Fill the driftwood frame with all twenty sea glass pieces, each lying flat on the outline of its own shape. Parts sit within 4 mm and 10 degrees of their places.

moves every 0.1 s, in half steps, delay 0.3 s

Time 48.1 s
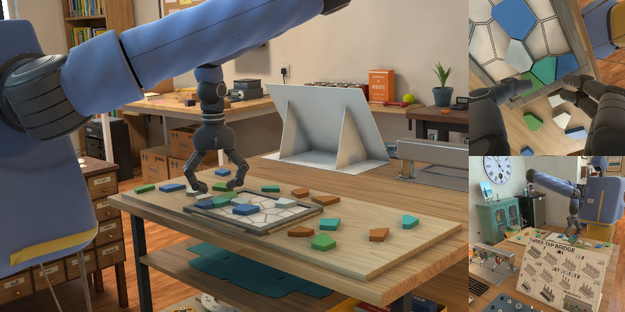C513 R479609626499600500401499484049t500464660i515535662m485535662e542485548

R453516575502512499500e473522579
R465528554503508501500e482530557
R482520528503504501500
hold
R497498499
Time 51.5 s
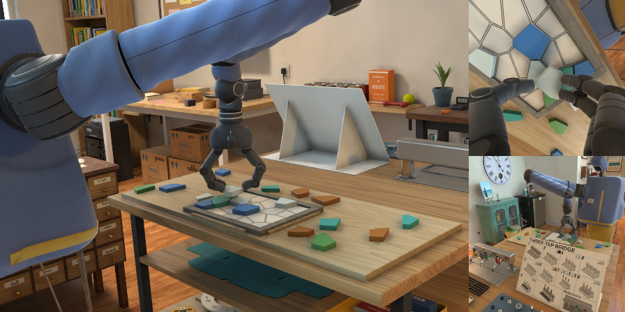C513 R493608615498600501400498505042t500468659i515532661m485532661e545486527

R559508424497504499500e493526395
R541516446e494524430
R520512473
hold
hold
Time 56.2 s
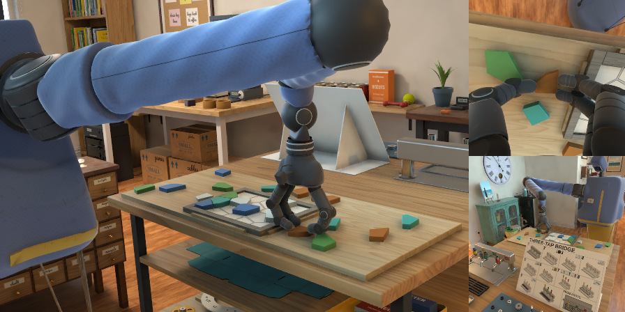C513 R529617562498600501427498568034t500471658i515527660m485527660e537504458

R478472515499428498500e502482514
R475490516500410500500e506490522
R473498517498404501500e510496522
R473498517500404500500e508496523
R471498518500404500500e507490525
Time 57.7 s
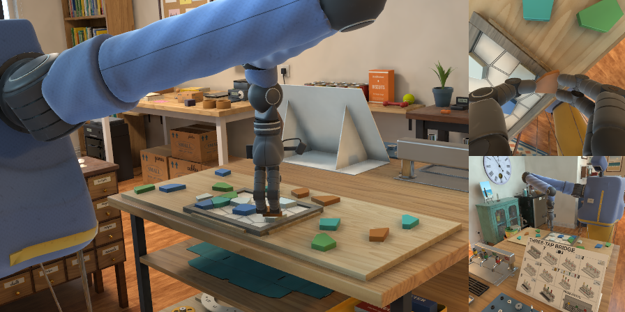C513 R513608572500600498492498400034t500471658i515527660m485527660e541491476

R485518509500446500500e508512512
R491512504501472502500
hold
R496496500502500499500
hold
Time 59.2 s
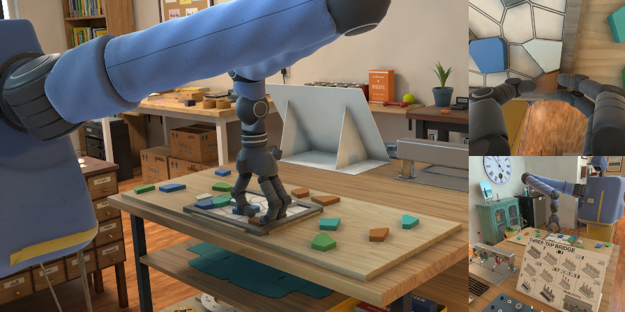C513 R506616576501600499567499426034t500471659i515527660m485527660e544494485

R497494499
R500480500
R506466499500496500500t500497500i500504500m500503500
R525466497498488501500m500503500
R553474495497480499500e489494463
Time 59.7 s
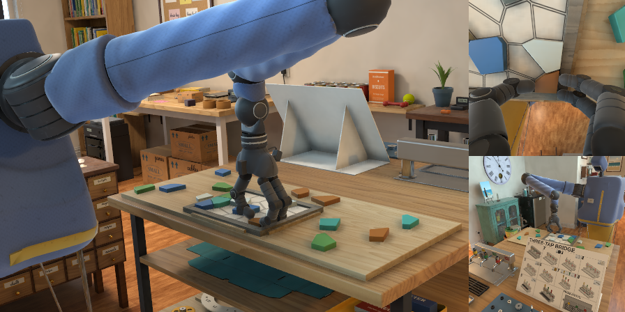C513 R506616576501600499567499426039t500468659i515529660m485530660e544494485

R583486494499470498500e488504455
R604496491500464500500e489514452
R612498490500460500500e491516458
R609502489499460498500e495514469
R587516492501468497500e499518483
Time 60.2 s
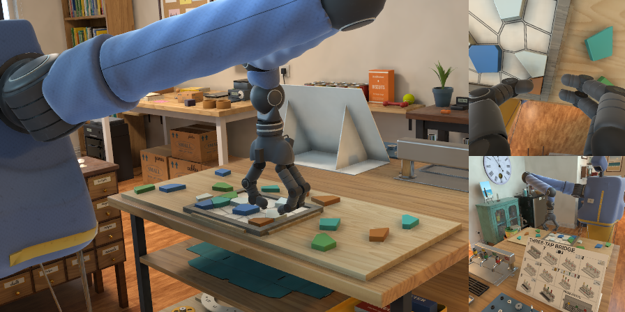C513 R518609575501600499578498438045t500466659i515533660m485533660e541492477

R560528496501478497500
R531520496498488496500
hold
hold
hold
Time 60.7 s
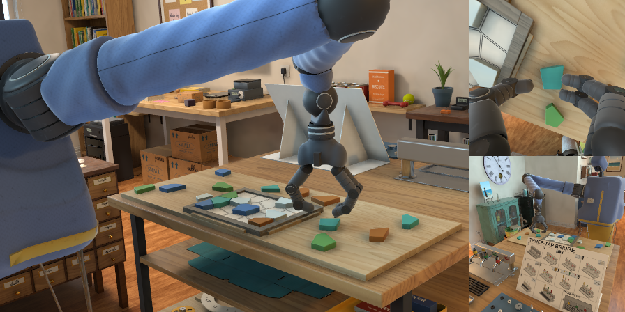C513 R545613573500600500594500465045t500465659i515533660m485533660e540496471

hold
R498498501
R498506501
R498518501
R498520501t500506500i500491500m500491500
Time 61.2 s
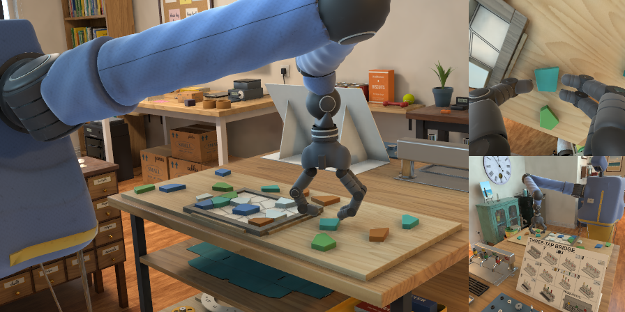C513 R546614572501600499594498467045t500465659i515533660m485533660e541496471

R496510500t500510500i500489500m500489500
R496502500t500507500i500494500m500495500
Rt500500499i500499499
Rt500502498i500498498m500498498
Rt500503498i500496498m500496498
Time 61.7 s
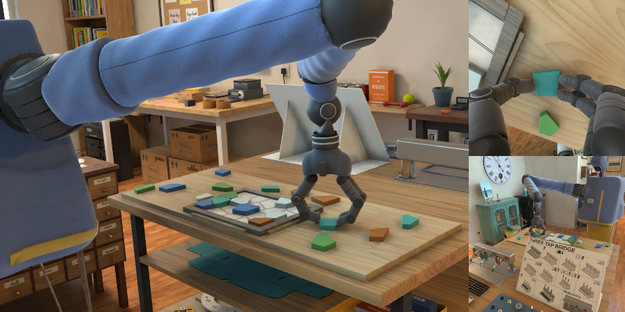C513 R546618572501600499594498467036t500469659i515528661m485528661e541498472

Rt500505498i500495498m500496498
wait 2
R498496501
R498494501
hold
R496484502502502499500
R496468502
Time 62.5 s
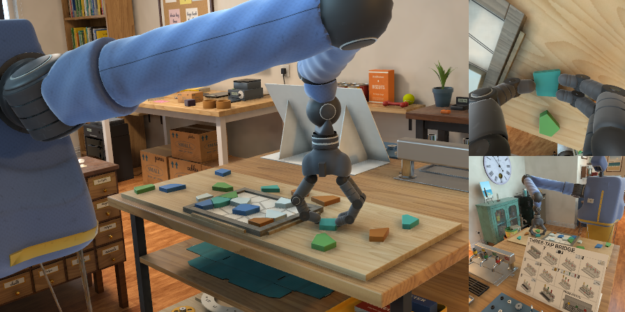C513 R546618572501600499594498467036t500469659i515528660m485527660e541498472

R494456507500514500500
R490452516498536501500e499478512
R485464525498556501500e503480525
R480482533500570500500e508492532
R479494536500580500500e512502534
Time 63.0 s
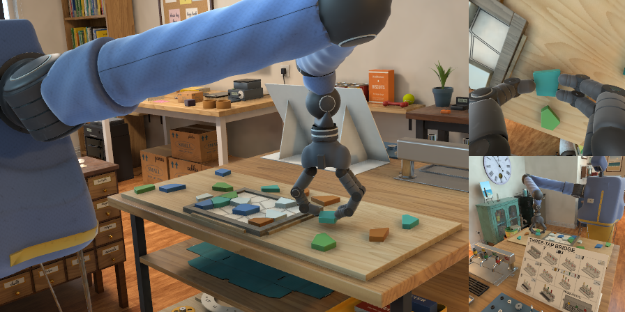C513 R546612573502600500593499462036t500469659i515528660m485527660e540496471

R479498536500582500500e512504534
R479498534500582500500e510504535
R477496535500584500500e510504535
R476496538500584500500e511506532
R478496537500586500500e511508532
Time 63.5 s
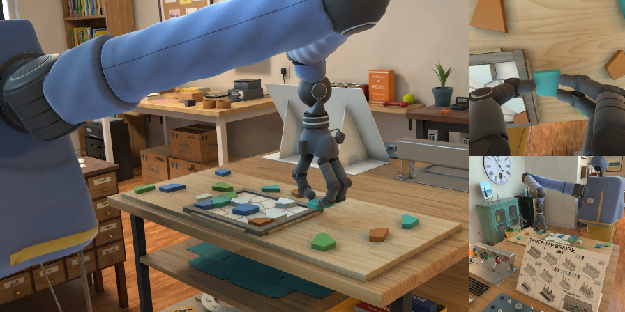C513 R541608581501600499548498412036t500469659i515528660m485527660e542493480

R478498537500586500500e510510531
R478498537502586499500e507508530
R478496537502586499500e506508528
R479500534500580500500e506502532
R482512528500564500500e502488532
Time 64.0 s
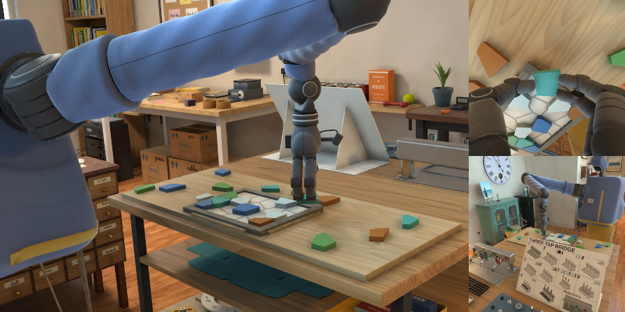C513 R536608592499600498468498405036t500469659i515528660m485527660e545493491

R487516519500544500500e500490524
R493508508500520500500e501500506
hold
R497496499502500499500
hold
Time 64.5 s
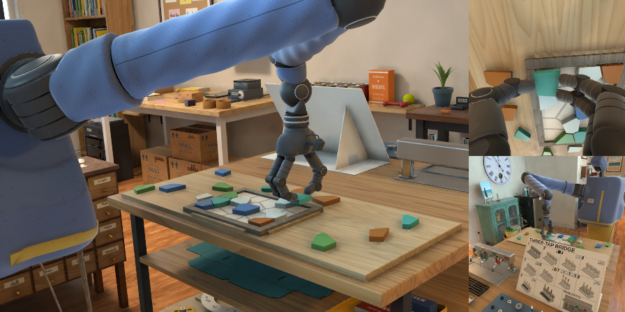C513 R531610600499600499417498445036t500469659i515528660m485527660e546491500

R496496502500500500500
R496498502
R496502502500498500500
R496508500500496500500
R496516500
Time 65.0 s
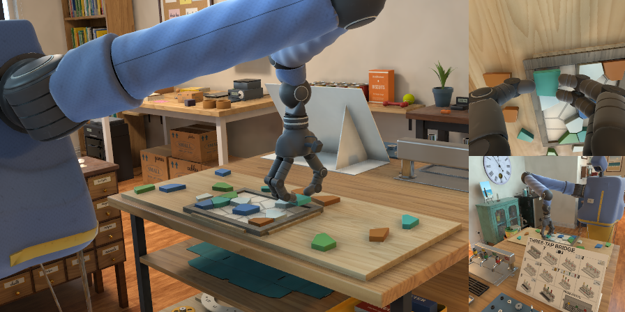C513 R531611600499600499415498447036t500469659i515528660m485527660e546491500

R497520499t500503498i500498499m500498499
R498514501t500501500i500499500m500499500
R498506501t500499500i500501500m500501500
Rt500497500i500503500m500503500
hold
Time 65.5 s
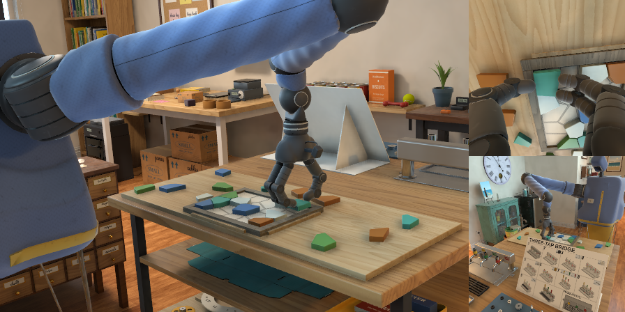C513 R531615600498600499416498445036t500469659i515528660m485527660e547494501

Rt500498500m500503500
R496490502
R499474503t500501500
R509464509500502500500t500496501i500505502m500506502
R525468526500504500500t500496502e498484514
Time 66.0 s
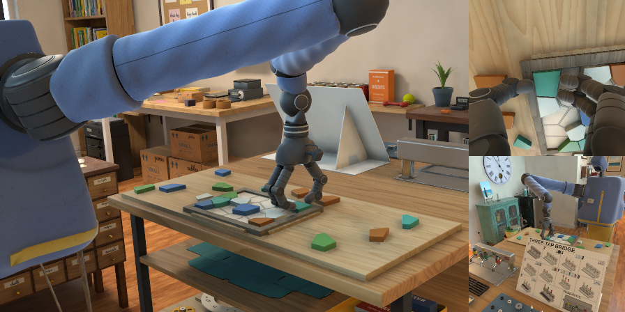C513 R531616600498600499416498445042t500466659i515531660m485530660e547494501

R547478544500506500500e500488538
R567492564499510498500i500502501e505500553
R573506567499512498500e506510561
R560522554500508500500e508518549
R538524535501506497500
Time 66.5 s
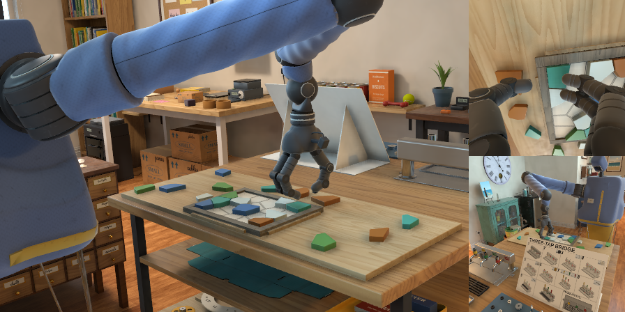C513 R537609606498600500415498448050t500463661i515535662m485536662e547490504

R517514517
hold
hold
hold
hold
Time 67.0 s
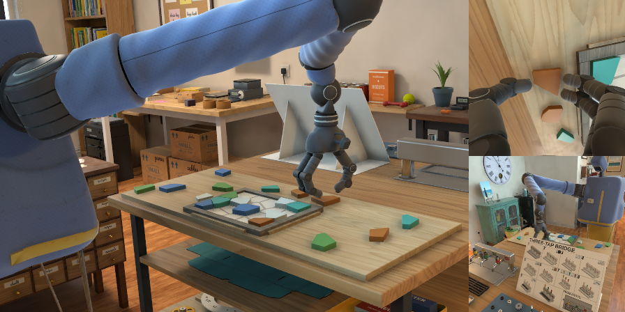C513 R552614618498600499411498454051t500463661i515536662m485536662e548493517

R496510500
R496520500
R496516500
R497506499t500505498i500496498m500495498
R497500499t500506498i500495498
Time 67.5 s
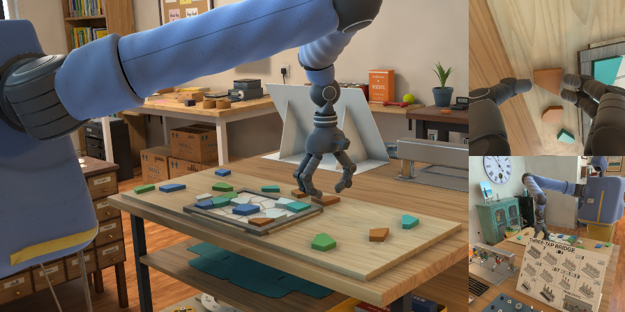C513 R551615618499600499411499454051t500463661i515536662m485536662e548494517

Rt500505498m500495498
Rt500498500i500502500m500501500
Rt500500499i500501500m500501500
Rt500502499i500499500m500499500
Rt500503498i500498498m500498498
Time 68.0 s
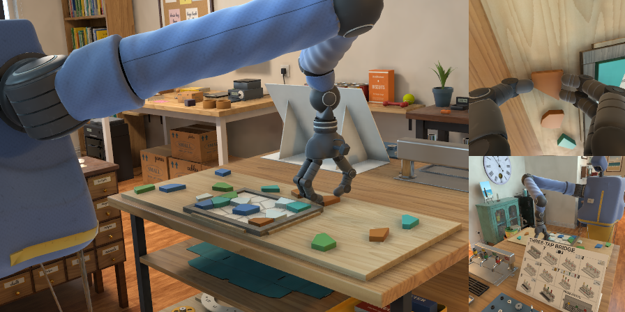C513 R551617618499600499411499454045t500465660i515533661m485533660e548495517

Ri500497498
Rt500504498m500497499
Ri500497499
Rt500505498m500496499
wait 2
R498496501
hold
R496494502
R496490502
R496476502500498500500
R490462502500494500500
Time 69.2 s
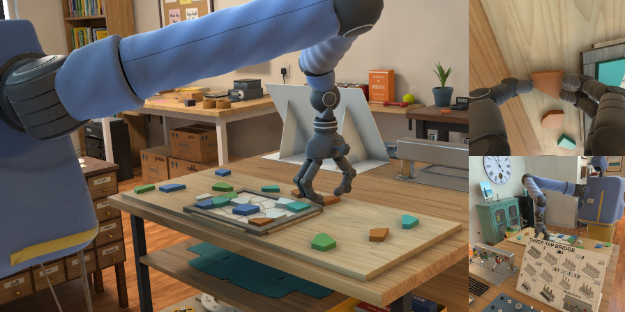C513 R551618618499600499411499454046t500465659i515533660m485533660e548495517

R473454508500478500500
R452456516500458500500e491468518
R428472525498438501500e491470533
R409490532498422501500e493478545
R403498534500416500500e491480551
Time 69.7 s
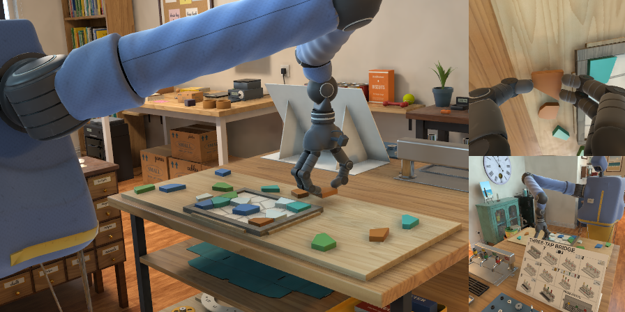C513 R549611619499600500415499447046t500465659i515533660m485533660e547492517

R404498531500414500500e489480552
R403496530500414500500e488482554
R403494532501416502500e487482557
R403496532499416503500e484480560
R406500531499418503500
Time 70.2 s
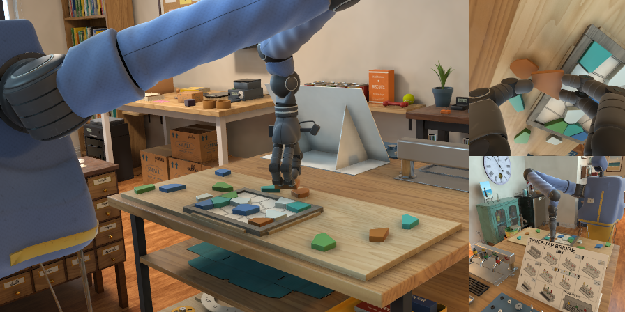C513 R526608627500600498473498404046t500465659i515533660m485533660e544483529

R423510525500434500500
R446518516500454500500
R473512508501476502500
R492502502
hold
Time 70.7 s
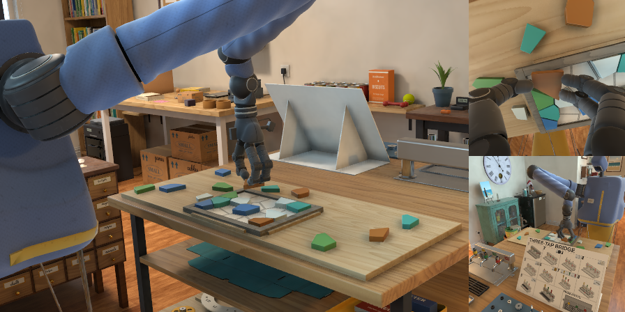C513 R501609635502600498547498412046t500465659i515533660m485533660e539478547

hold
hold
hold
R496500502500498500500
R496506500
R497514499
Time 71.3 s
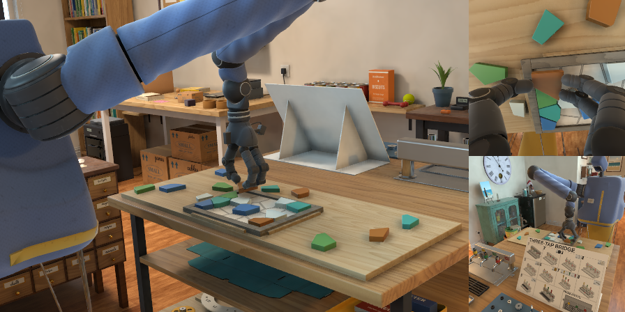C513 R498611636501600499556498417046t500465659i515533660m485533660e539479549

R497520499t500504498m500497499
R497518499t500501500i500499500m500499500
R498510501t500499501i500501500m500501500
Ri500501501
hold
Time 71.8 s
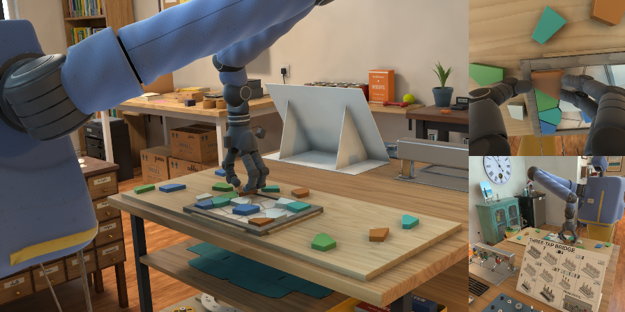C513 R498614636501600499557499418046t500465659i515533660m485533660e540481550

hold
R496496502
R496480502500498500500
R495466509t500499500e491476500
R490466531500496500500t500501499i500499500m500498500
R481476559500492500500t500503498i500497499m500497499
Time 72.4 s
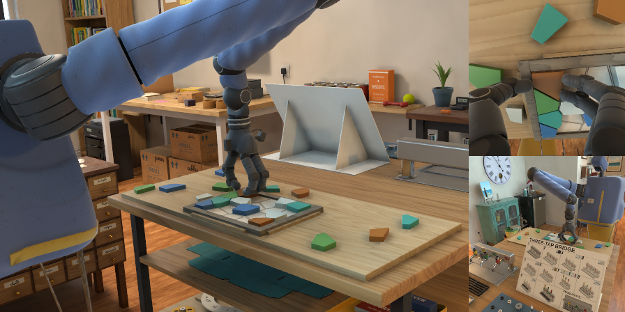C513 R498615636501600499557499418048t500464660i515535661m485534660e540482551

R473488590499488498500t500500499i500500499m500499500
R468494610499484498500t500502499i500499499m500499500
R465498618500484500500t500499501m500501501e458504604
R466498615500484500500
R466498615502482499500t500499500
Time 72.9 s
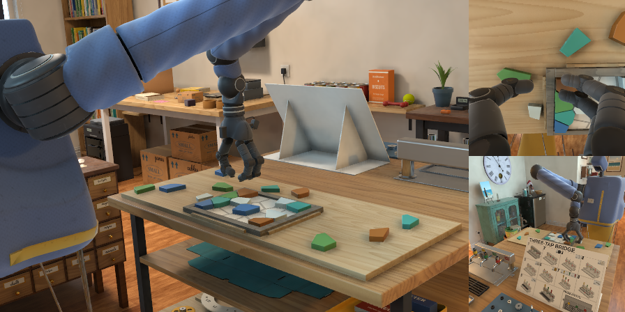C513 R493609652501600499563498423045t500466658i515533660m485532659e535478562

R464498616502482499500
R464500616502484499500
R467502613502484499500
R472516592504488498500e449520575
R479528565504492498500
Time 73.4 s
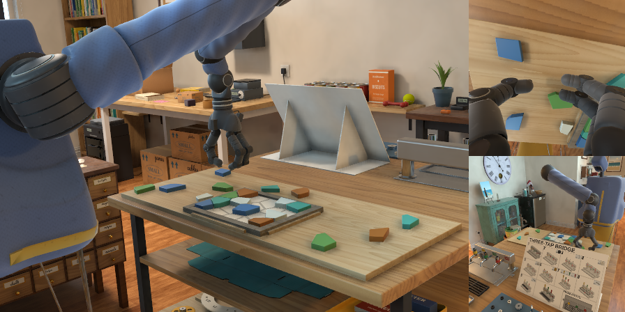C513 R485609684501600498575498434046t500465658i515533660m485533660e521479591

R490520531
R497506508502498499500
hold
hold
hold
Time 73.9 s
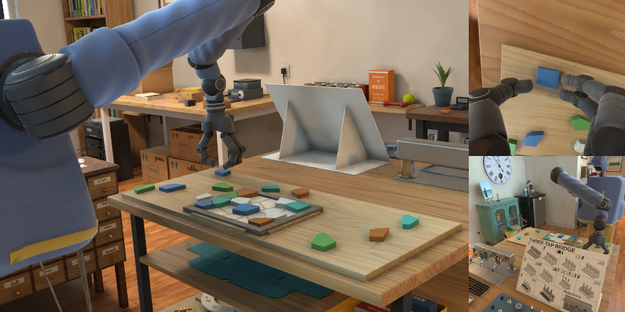C513 R480614703502600498580497441046t500465658i515533660m485533660e508484609

R500510500
R501522502t500503500i500496500m500496500
R500518500t500511500i500490500m500495500
R497508499t500507500i500494500m500495500
Ri500495500m500495500
